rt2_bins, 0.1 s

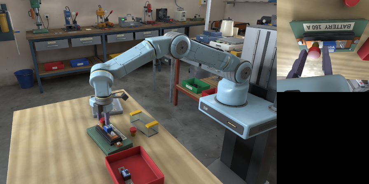R 747 -11 928, 0 1 -100, -36 93 1, 40. Base. Camera 945 729 1399, -38 -82 -42, -90 43 -2

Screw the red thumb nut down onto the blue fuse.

0 126 126 128 128 127 170 113 128 128 128
